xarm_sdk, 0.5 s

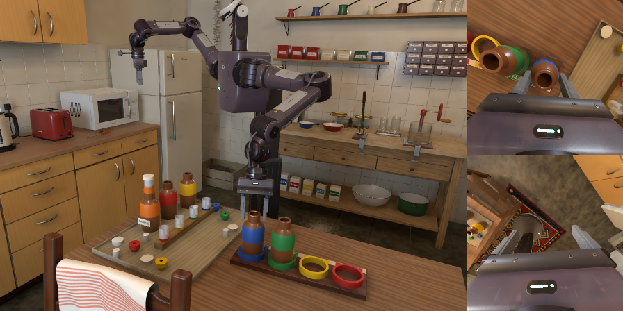R 488 -337 494, 0 0 -100, 0 -100 0, 110. L 229 644 157, 13 26 -96, 89 -45 0, 57. Base. Camera 613 1502 646, -33 -90 -29, -94 33 3
right.set_servo_cartesian([487.8, -337.3, 494.4, -180.0, 0.1, 0.0])
right.set_gripper_position(850)
left.set_servo_cartesian([229.1, 644.5, 157.0, -180.0, -16.8, 63.3])
left.set_gripper_position(444)
base.move(0.0, 0.0, 0.0)

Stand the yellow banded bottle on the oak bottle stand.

right.set_servo_cartesian([487.7, -337.0, 494.6, -180.0, 0.0, 0.0])
left.set_servo_cartesian([228.9, 641.9, 178.7, -180.0, -16.8, 63.3])
base.move(0.0, -0.1, 0.0)
